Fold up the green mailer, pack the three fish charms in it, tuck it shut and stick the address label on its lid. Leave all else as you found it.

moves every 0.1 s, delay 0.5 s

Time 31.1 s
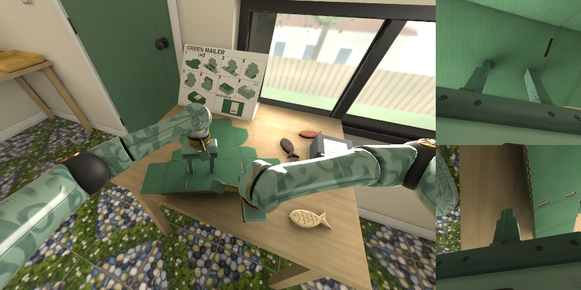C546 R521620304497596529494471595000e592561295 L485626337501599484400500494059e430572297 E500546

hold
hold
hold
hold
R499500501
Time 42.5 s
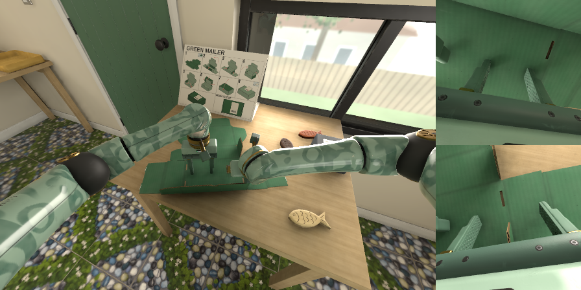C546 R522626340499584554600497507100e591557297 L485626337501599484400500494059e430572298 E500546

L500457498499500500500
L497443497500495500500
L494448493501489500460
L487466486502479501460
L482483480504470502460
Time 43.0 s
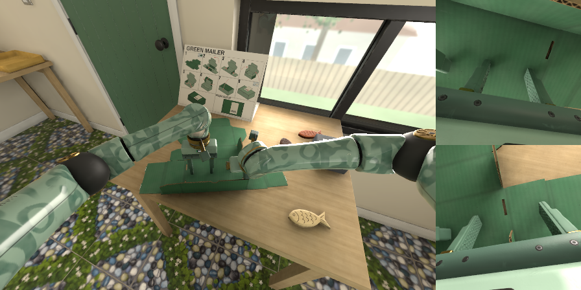C546 R521626342497584554600498507099e590557298 L485626337501599484400500494059e430572298 E500546

L480494477504466503481
L480497477504465502500
L479498477504465502500
L479498477504466502500
L479498477504466502500e473490487
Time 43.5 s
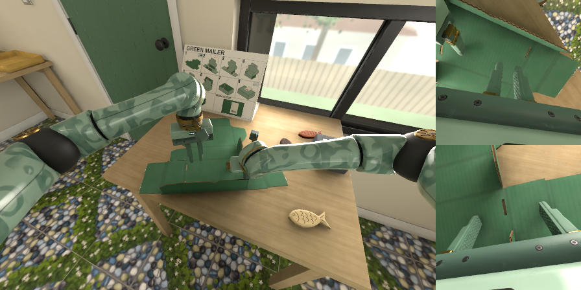C546 R521626342497584553600499507099e590557297 L481603332503599488404500472020e421559300 E500546

L479498477504465503500e477490488
L481500477503465502500
L485505477502466502500
L492518479500468501500
L499532482498472500500
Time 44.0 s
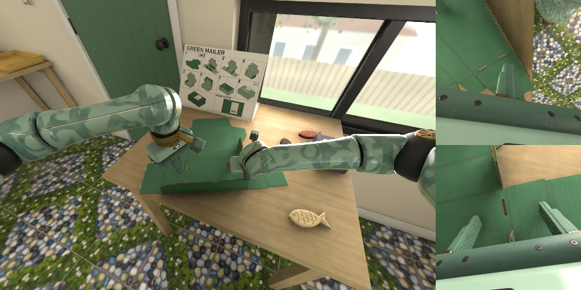C546 R521626342497584553600499507099e590557297 L471601319504600500439502421000e402553294 E500546

L502547489498483499500
L501552496499494500500
L500534500
L500512501
L500501501
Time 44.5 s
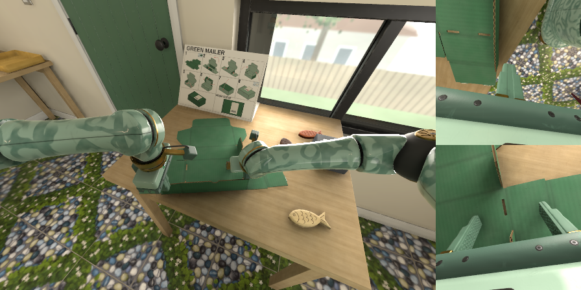C546 R521626342497584554600499507099e590557297 L463606307500600505497505400000e393549289 E500546

hold
hold
hold
L500500502
hold
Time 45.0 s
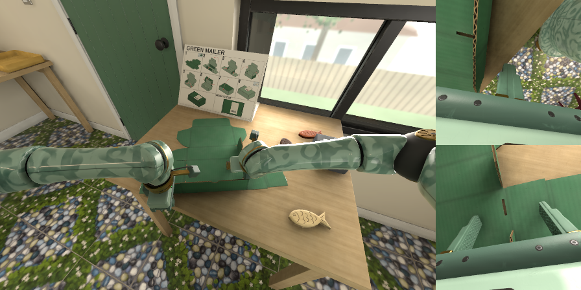C546 R521626342497584553600499507100e590557297 L464623305499600504507504400000e394560287 E500546

L500500502
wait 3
L494500510498499499500
L488500519497499499510
L489500519
L494500515500500500518
L499500512
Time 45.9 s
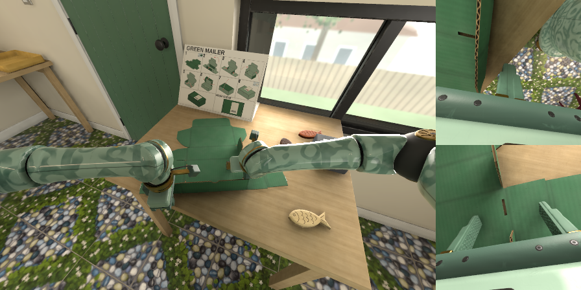C546 R521626342497584553600499508099e590557297 L464623306499600504506504400000e394560287 E500546

L501500510500500500514
R501508500 L504500509
L507500509500500500508
L511500509
L513500510
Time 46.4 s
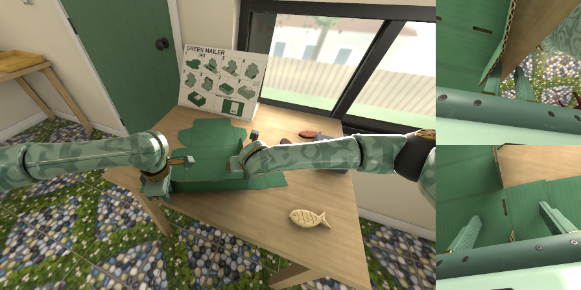C546 R521626342497584553600499507099e590557297 L460623313500600501507501400023e393560286 E500546

L516500509
L517500508
L518500506
L519500505500500500492
L519501502
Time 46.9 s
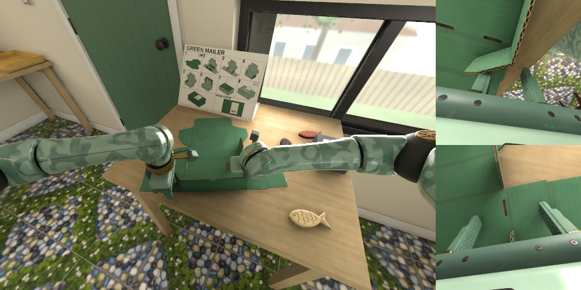C546 R521626342497584555600500507099e591557297 L463623317500600501507501400045e396560289 E500546

L519501499500500500486
L517500497
L516500495500500499486
L513500493
L511500493
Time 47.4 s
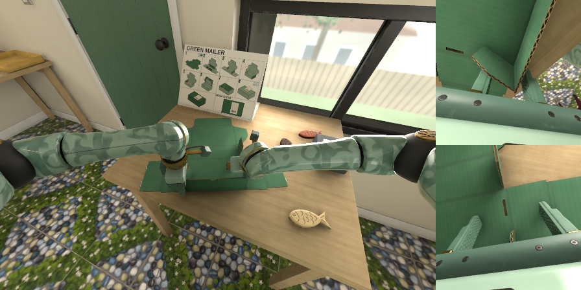C546 R521626342497584555600500507099e591557297 L472623321500600501508501400038e405560294 E500546

L507500495
L503500498500501500513
L501495501
L500486503
L500467502
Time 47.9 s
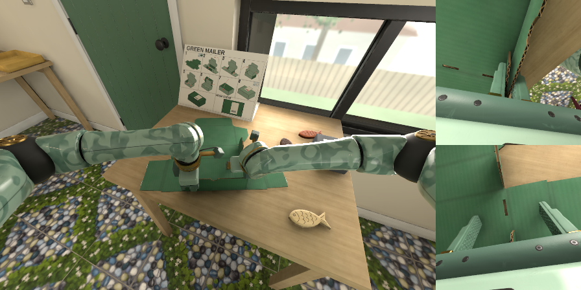C546 R521626342497584554600499507100e591557297 L480623319500600501508501400011e412560297 E500546

L498453501500498500500
L488458507500487500500
L477473516499475500476e484480496
L469488523498468500500
L466498526499465500500
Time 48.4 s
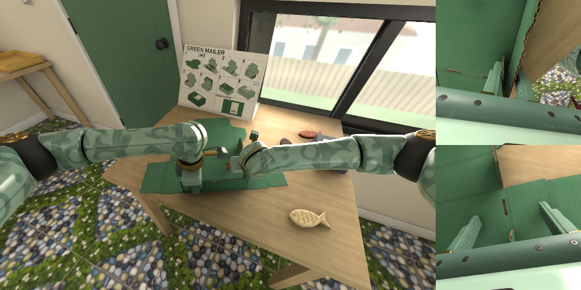C546 R521626342497584554600499507100e590557297 L482620319500600502507502400024e413559298 E500546

L465502527499464500500
L466503527499464500500
L468506529500463500500
L471512530500464500500
L476521534500464500500
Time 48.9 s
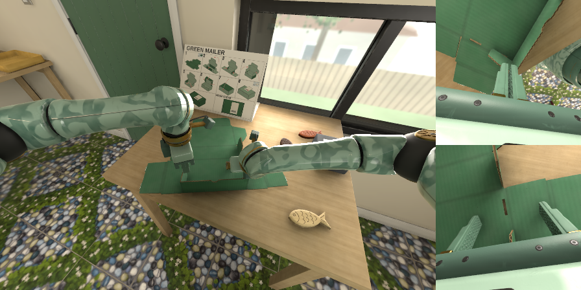C546 R521626342497584554600499507100e591557297 L474602324500600501537501407000e406546297 E500546

L481530537500464500500
L483537538500465501500
L486539534501469501500
L492537521501481500500
L497532509501493500500
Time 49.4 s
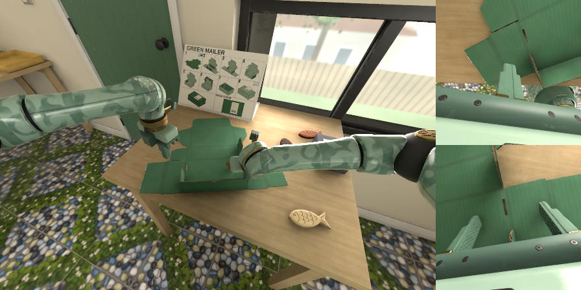C546 R521626342497584554600499507100e591557297 L456605339501600500587499452000e400544294 E500546

L500519502
hold
L501504500
hold
hold
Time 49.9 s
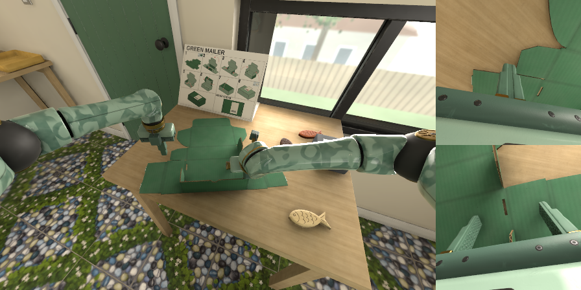C546 R521626342496584554600499507100e591557297 L448623356500600499600500506000e408553297 E500546

L504503502
L508502504
L509502504
L508502503
hold
hold
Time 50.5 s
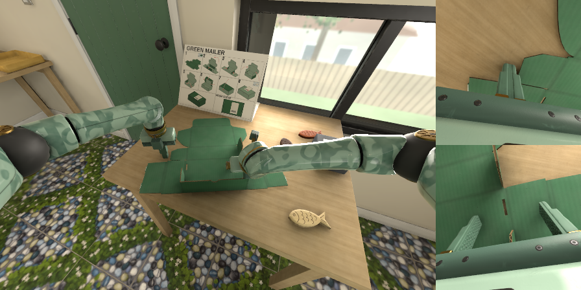C546 R521626343497584554600499507100e590557297 L447627357500600500600500508000e409556297 E500546

L503500501
L503499501
L504496501500501496500
L504493500500501493500
L505491500501500490500
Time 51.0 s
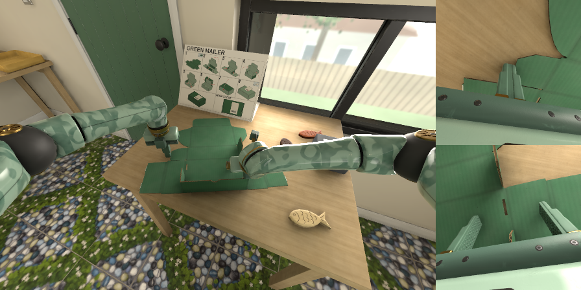C546 R521626342497584554600499507100e591557297 L450627358500600500600500507000e412556298 E500546

L507490500501500488500
L509488500501501485500
L511488500501501484500
L514489500501500483500
L516490500500501484500
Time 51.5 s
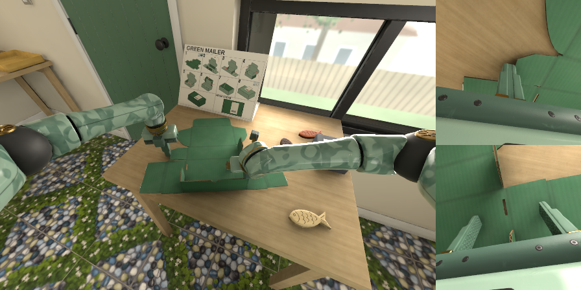C546 R521626342497584554600499507100e591557297 L450625358506600501600494507000e411555298 E500546

L518492500500501489500
L516493501500500494500
L516493501500500496500
L516494501500500497500
L517497502500500497500
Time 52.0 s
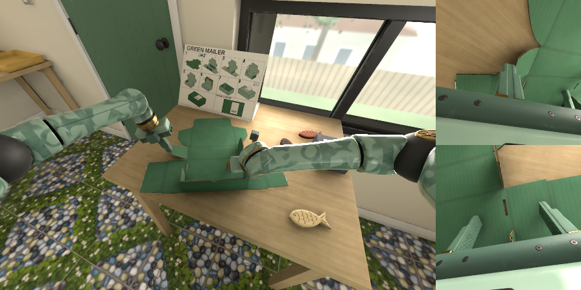C546 R522626343497584554600499507099e591557297 L454619358532595503595468507000e403557294 E500546

L518499502500500497500
L518500501500500497500
L517501501501500497500
L517504502
L517507502
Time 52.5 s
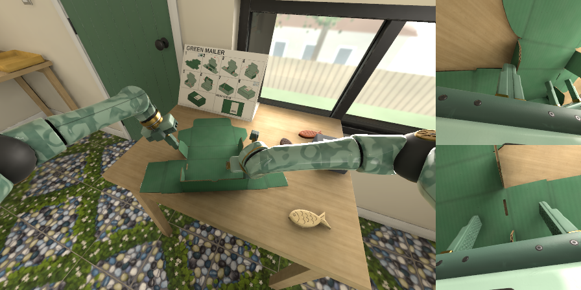C546 R521626342497584554600499507100e591557297 L462615358541591503591459507000e404558294 E500546

L516509502499500504500
L514511501499500509500
L514512501499500512500
L513513501499500512500
L511514501500500511500
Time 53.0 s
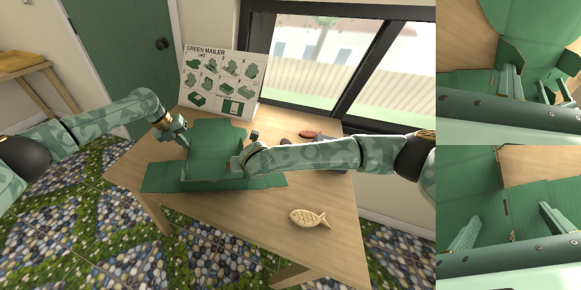C546 R521626342497584554600499507100e591557297 L472616359545589504589455506000e408559296 E500546

L510513501500500511500
L506508501
L501500501500500503500
L494484502504500507500e495482503
L486466503507500513500
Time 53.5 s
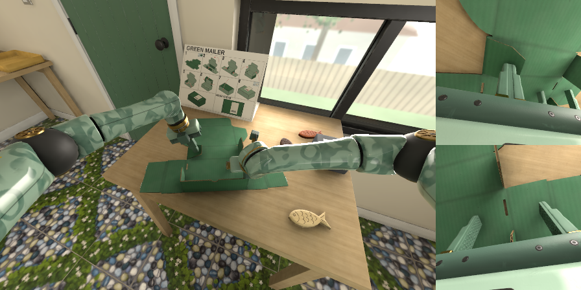C546 R521626342497584554600499507100e590557297 L479622359529596502595471507000e420559300 E500546

L481459508507499514500
L478464515505499512500
L479479523500500508500
L481495529495500503500
L483503528494500500500
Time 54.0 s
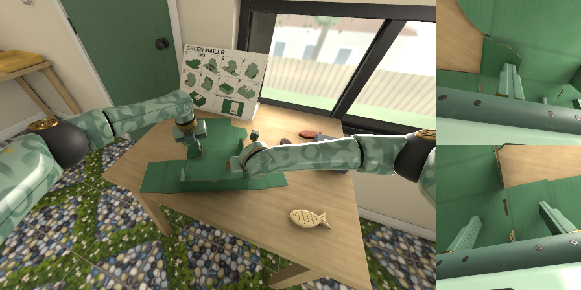C546 R521626342497584554600499507100e591557297 L479620360514599506599485506000e426555302 E500546

L490503516
hold
L500501501
hold
L500504501
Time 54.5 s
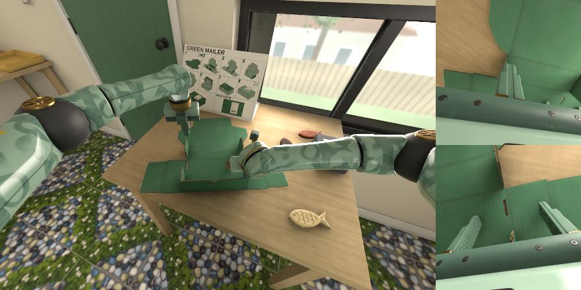C546 R521626342497584554600499507100e590557297 L468608370500600507600500507000e430546304 E500546

R501510500 L501514502
R501512500 L502524503500501500500
L502528503
L501523500
L500508493502500500500
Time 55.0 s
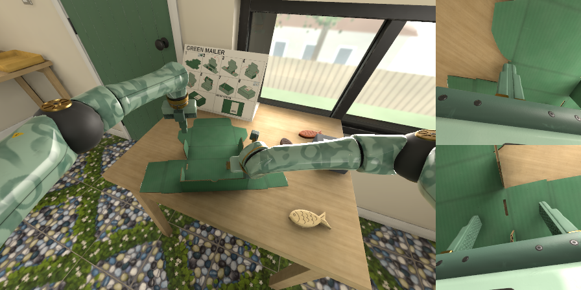C546 R521626342497584554600499507100e591557297 L467608373500600506600500507000e436547304 E500546

L500494487505500501500
L500486485507500501500
L501484484508500500500e462483496
R502512500 L501485482508500500500
L501487480508500500500
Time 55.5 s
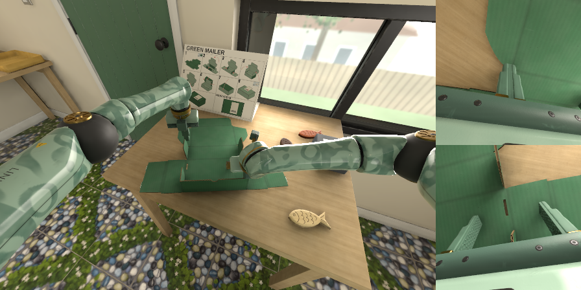C546 R521626342496584554600500507099e590557297 L468619373500600506600500506000e441553304 E500546

L501490478508500500500
L502493477509500500500
L501498476509500501500
L502502476509500501500
L501507476509500500500
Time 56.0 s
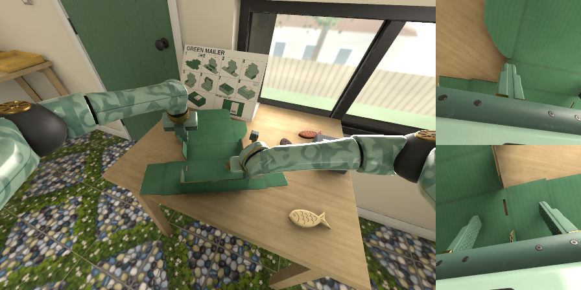C546 R521627342496584554600500508100e591557297 L468612365499598521600500506000e420547302 E500546

L501510477508500500500
L501511484
L500511493
hold
L499509500
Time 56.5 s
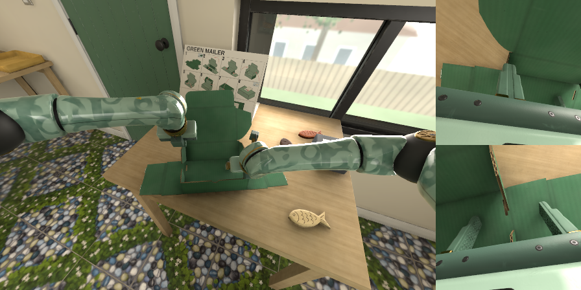C546 R521627343496584554600500508100e591558297 L469608353497591541600500506000e408542299 E500546

hold
L499509501499500500500
hold
hold
hold
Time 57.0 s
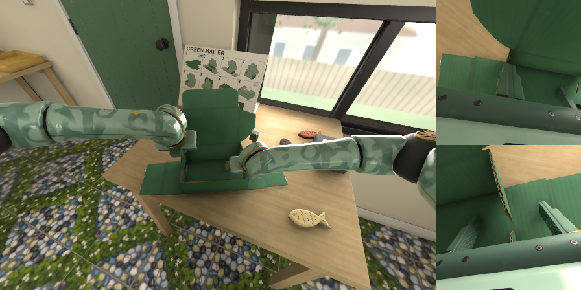C546 R521627343496584554600500508100e591558298 L469608348498589546600500506000e405543297 E500546

L500510499
L500511495
L500512492
L500511493
L500511494
L500510494
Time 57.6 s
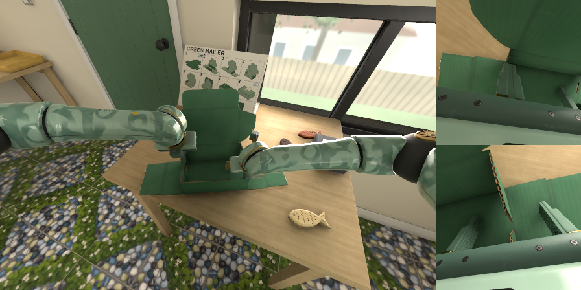C546 R521627343496584554600500508100e591558298 L469608347498589546600500505000e405543297 E500546

L500508497
hold
hold
R502506502502500498490
R501501503505500499460
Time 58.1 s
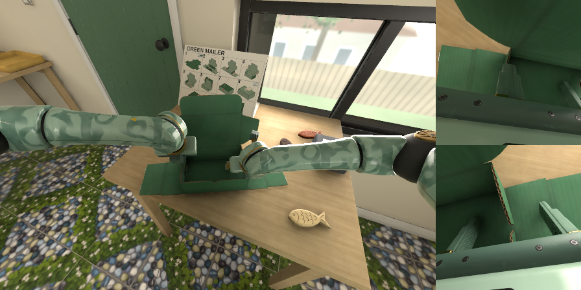C546 R521627343496584554600500508100e591558298 L470610343498589546600500505000e404543297 E500546

R501500503505500499460
R500500501503500500460 L499506501
R500501500501500500460
R500502500501500500473
hold
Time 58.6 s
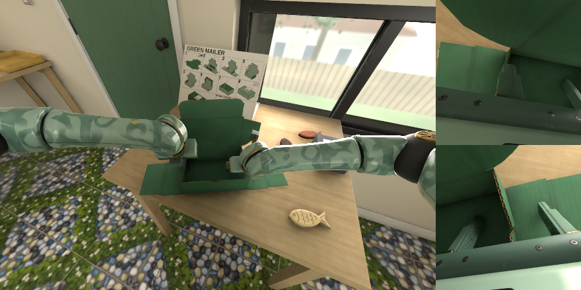C546 R521626343496583555600500508080e591558297 L470611341498589546600500505000e404543296 E500546

hold
hold
L497504499498500499500
L482491490491499496500
L466478480484499493500
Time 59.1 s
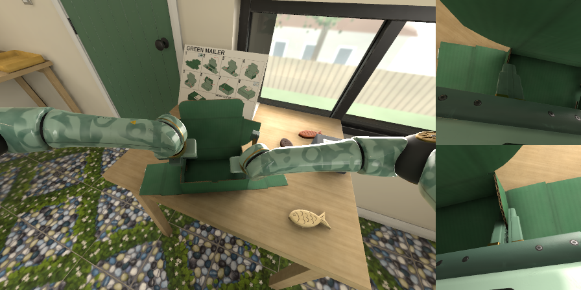C546 R521626343495582557600500508003e591558297 L470611341498589546600500505000e404543296 E500546

R501503500500500502500 L454477474481501488500
R501503500500500504500 L447489474481503485500
R501503500500500506500 L443500484484503485500
R501503500500500506500 L440508494486502485500
R501503500500500506500 L444517498488501486500
R501503500500500506500 L451526499490501486500
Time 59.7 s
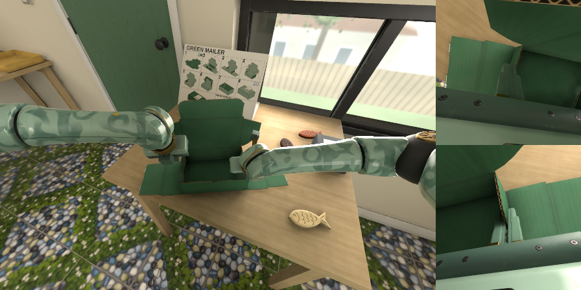C546 R521625343495582557600500508002e591558296 L463606336502593536600495506000e395540291 E500546

L471542500495501488500
R501503500 L491552501499500491500e502520500
L508537501
L518512501501500499500
L523499501
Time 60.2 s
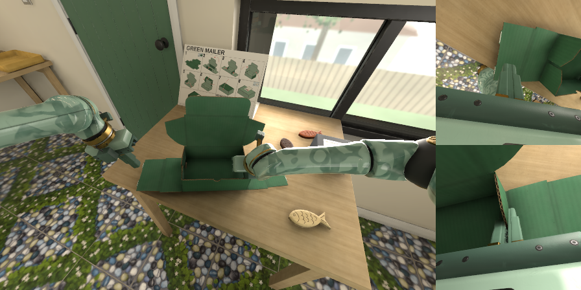C546 R521625343487581557599510509002e595559294 L433607329529595508595470507000e373544268 E500546

L521498501
R501503500501500498500 L512498501
R500503500501500496500 L503497500
R500503500501500494500 L503487500
R500503500501500494500 L508477501
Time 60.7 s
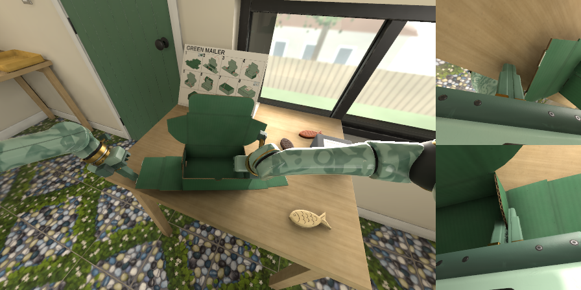C546 R521625343485581557599513508002e597559293 L429625329543590504590457508000e373551267 E500546

R500503500501500494500 L513472502
R500503500501501494500 L517471502
R500503500500501495500 L522470502
Re495498503 L525471502
L529474502
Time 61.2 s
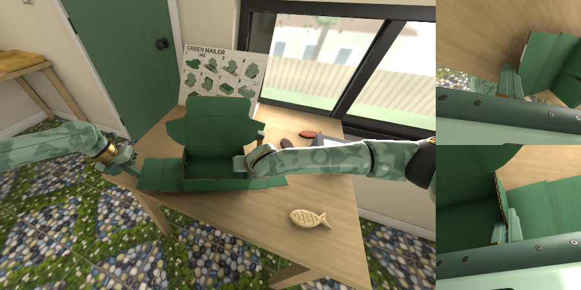C546 R521625343489581557599507509002e595559295 L435622330542590504590457508000e375551269 E500546

R501504500499500499500 L530478502
L532483503
L532487503e516491518
L530491503
L526495502
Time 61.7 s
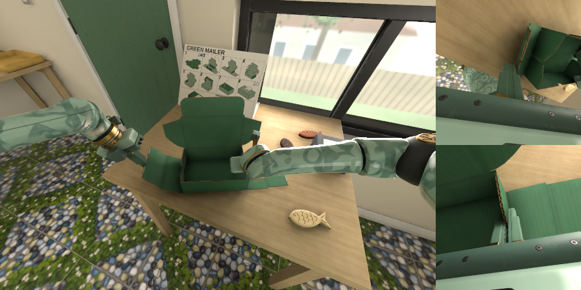C546 R521625343495581559600500508003e592558296 L445607331542591504590458508000e377545273 E500546

L516498501
hold
hold
hold
hold
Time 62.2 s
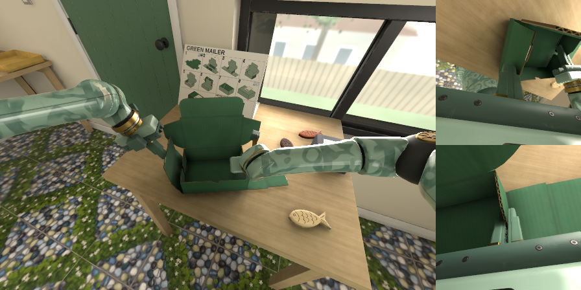C546 R521625343495581559600500508002e591558297 L461598332542591504590458508000e384540282 E500546

hold
L501501500
hold
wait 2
L504497502502499500510
L507495503505498499524
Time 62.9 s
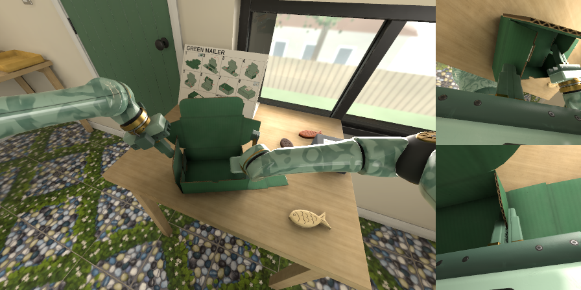C546 R521625343495581559600500508002e591558296 L465597332542590504590457508000e386540284 E500546

L509499504507497500500
L509504504507497501513
L508508505506497502500
L508510505506497502510
L507512504507497502500
L507513504507497502515
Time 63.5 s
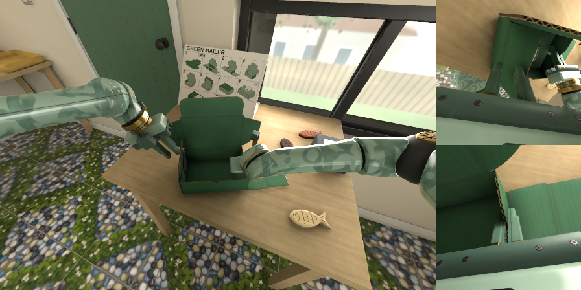C546 R521625343495581558600500508002e591558296 L466596333543590508590457507024e386540284 E500546

L507513504507497503500
R500504499 L509512505507497503503
L508514505506497503500
L505514505506497502500
L503515504507497503500
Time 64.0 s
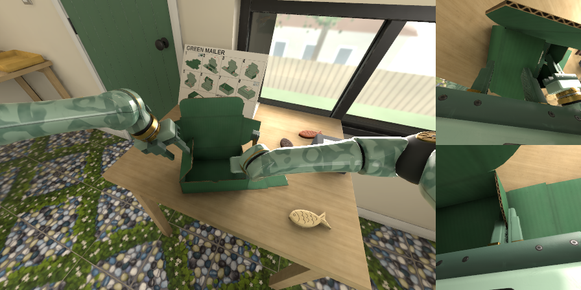C546 R521625343495581558600500508002e591558297 L471600335539589521591458507047e388541285 E500546

L502515503507497505496
L501514504506497509500
L500512504506498511493e517498512
L499510504506499512500e518497512
L498510503505499512494
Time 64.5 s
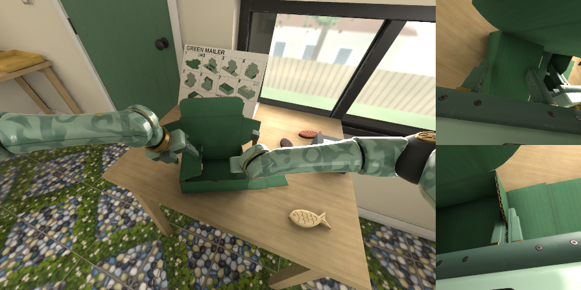C546 R521625343495581558600500508002e591558297 L474607337534588534592462507065e391545288 E500546

L498510503505498512500
L498511503505499511494
L497510503505499512500
L496510503504500513495
L495508502503500513500
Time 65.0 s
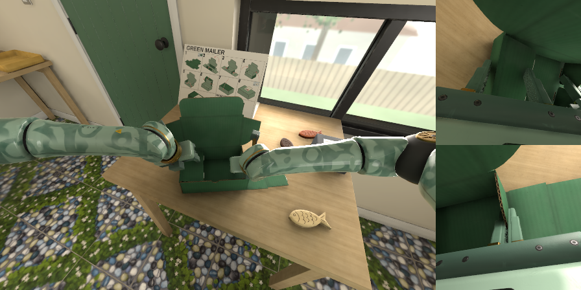C546 R521625343495581558600500508002e591558297 L475613339521587545596473507056e398546293 E500546

L494507502502500511488
L494505501
R499504499 L496505500500500501490
L494505500500499498500
L493504500499499498490
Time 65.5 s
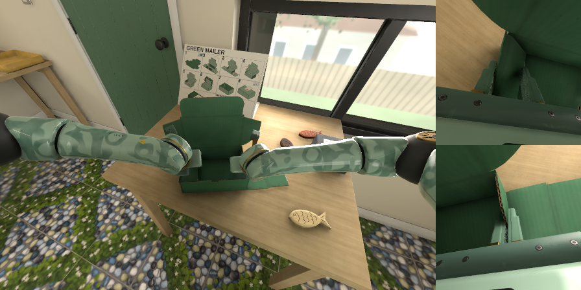C546 R521625343496581558600500508002e591558297 L473618340498584554600497508040e407547297 E500546

L493503500499499498490
L493501500499499499490
L494501500499499500492
L496502500499499501494
L498502500499499502495
